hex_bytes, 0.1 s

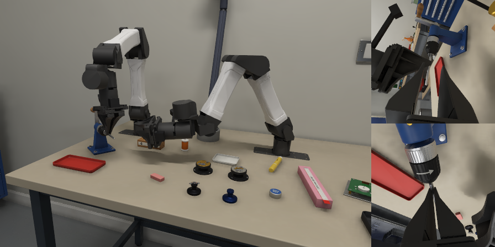R -254 254 803, 10 99 -12, 80 0 60, 5. L -157 245 832, -98 13 15, 15 98 12, 28. Camera 1148, 1 26 97, 100 -3 0

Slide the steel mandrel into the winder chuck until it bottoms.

82A7FF7F9800800800FFF800800800800800800A07
